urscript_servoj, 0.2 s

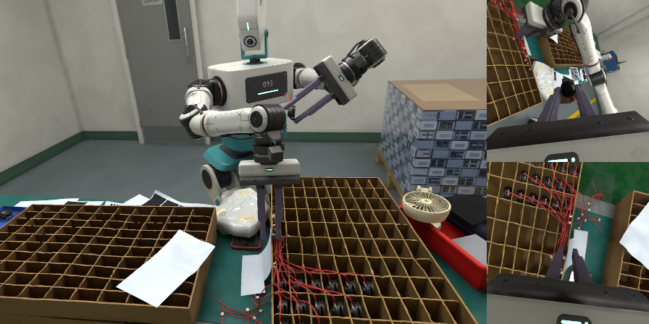R joints 85 33 -63 45 -121 94 44, 662 -405 111, 19 -15 -97, -60 -80 0, 22. L joints 92 -13 -39 33 -79 95 12, 493 -185 313, -35 -77 -54, -47 -36 81, 35. Torso joints 235. Camera 1130 -766 554, -77 49 -41, 56 83 -6
servoj([1.4896, 0.5677, -1.1040, 0.7823, -2.1045, 1.6439, 0.7712]) # right
rq_move(211) # right
servoj([1.6013, -0.2220, -0.6868, 0.5674, -1.3708, 1.6656, 0.2011]) # left
rq_move(185) # left
set_torso([0.235])

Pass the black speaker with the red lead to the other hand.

servoj([1.4893, 0.5688, -1.1035, 0.7842, -2.1040, 1.6435, 0.7723]) # right
rq_move(219) # right
rq_move(196) # left
